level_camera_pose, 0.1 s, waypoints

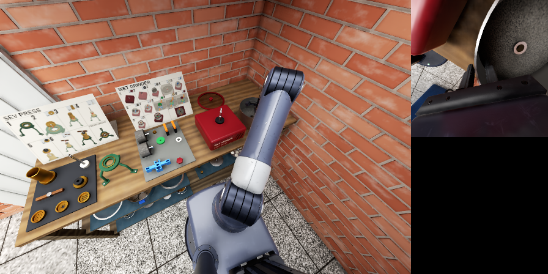R 326 682 598, 0 100 0, 14 0 99, 26. Base. Camera 757, 0 81 58, 100 0 0
R581671400500600500514500599026 B500500500

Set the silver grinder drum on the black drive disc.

R581674400499600500515500599026
